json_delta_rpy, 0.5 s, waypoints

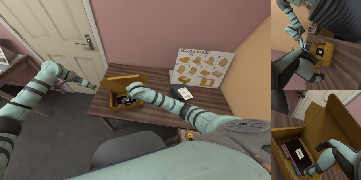R 422 -66 920, 0 -4 -100, 99 17 -1, 66, tips 13 1 105, 18 78 106, 4 80 106. L 510 180 973, 27 -20 -94, 49 87 -4, 38, tips 13 -14 104, 17 -64 106, 3 -65 105. Base. Head -14 52. Camera 89 -14 1454, 56 -15 -81, -24 -97 1

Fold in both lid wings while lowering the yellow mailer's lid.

{"right": {"position": {"x": 6.9, "y": -144.6, "z": 28.5}, "rotation": {"roll": 1.6, "pitch": 3.2, "yaw": 49.6}, "grip": 0.51, "thumb": {"thumb_x": -0.8, "thumb_y": 13.2, "thumb_z": 0.0}, "index": {"index_x": 0.0, "index_y": -12.8, "index_z": 0.0}, "middle": {"middle_x": -0.8, "middle_y": -15.4, "middle_z": 0.0}}, "left": {"position": {"x": 23.7, "y": -33.1, "z": 9.9}, "rotation": {"roll": -4.6, "pitch": -12.4, "yaw": -23.4}, "thumb": {"thumb_x": 0.1, "thumb_y": 0.6, "thumb_z": 0.1}, "index": {"index_x": 0.0, "index_y": -0.2, "index_z": 0.0}, "middle": {"middle_x": 0.0, "middle_y": 0.2, "middle_z": 0.3}}, "base": {"forward": 0.1, "left": 0.0, "turn_left": 0.0}}
